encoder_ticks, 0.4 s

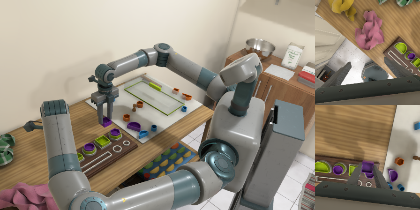R joints 97 23 -95 91 96 -88 89, 639 -77 113, 0 -1 -100, -37 -93 1, 43. L joints 111 59 -94 106 104 -100 76, 553 369 226, -1 0 -100, 48 -88 0, 128. Torso joints 641. Base. Camera 86 917 1023, 23 -78 -58, -93 -36 11
3155,2306,966,3079,3145,1048,3064,43,3306,2720,976,3252,3232,909,2913,128,641,0,0,2048

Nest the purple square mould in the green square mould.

3138,2222,956,3086,3132,1079,3151,33,3308,2719,977,3251,3233,908,2914,128,639,0,0,2048
